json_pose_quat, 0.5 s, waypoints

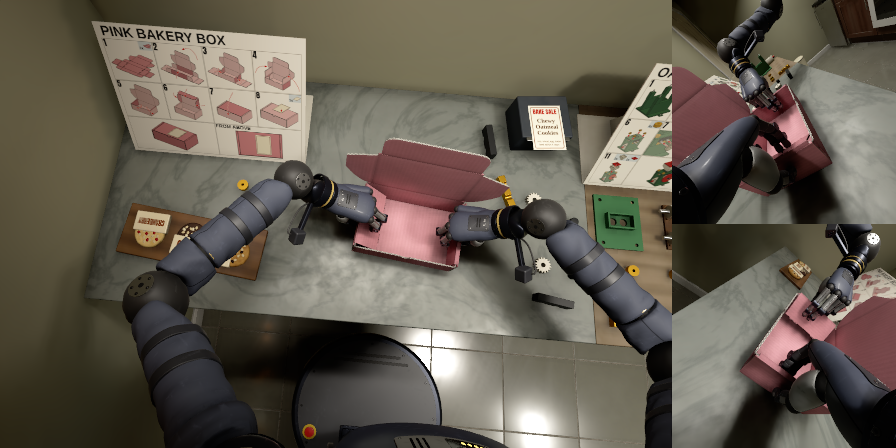R 476 -101 41, 0 0 -100, 7 100 0, 13, tips 15 32 125, 24 60 126, 6 59 126, -10 43 56, -22 42 51. L 490 108 59, -1 -22 -98, 7 97 -22, 28, tips 15 -27 124, 23 -70 125, 6 -71 125, -10 -41 61, -21 -40 55. Base. Camera 245 155 947, 26 1 -97, 10 -100 1
{"right": {"position": [0.476, -0.101, 0.041], "rotation": [0.001, 0.034, 0.999, 0.001], "gripper": 0.013, "thumb": [0.015, 0.032, 0.125], "index": [0.024, 0.060, 0.126], "middle": [0.006, 0.059, 0.126], "ring": [-0.010, 0.043, 0.056], "little": [-0.022, 0.042, 0.051]}, "left": {"position": [0.490, 0.108, 0.059], "rotation": [0.004, -0.035, -0.993, 0.109], "gripper": 0.028, "thumb": [0.015, -0.027, 0.124], "index": [0.023, -0.070, 0.125], "middle": [0.006, -0.071, 0.125], "ring": [-0.010, -0.041, 0.061], "little": [-0.021, -0.040, 0.055]}, "base": [0.000, 0.000, 0.000]}

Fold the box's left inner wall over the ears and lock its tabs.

{"right": {"position": [0.476, -0.100, 0.042], "gripper": 0.011, "thumb": [0.016, 0.034, 0.124], "ring": [-0.010, 0.043, 0.055]}, "left": {"position": [0.491, 0.118, 0.047], "rotation": [0.004, -0.035, -0.993, 0.111], "gripper": 0.020, "thumb": [0.016, -0.032, 0.123], "index": [0.023, -0.067, 0.125], "middle": [0.006, -0.067, 0.125], "ring": [-0.010, -0.041, 0.063], "little": [-0.021, -0.040, 0.057]}}
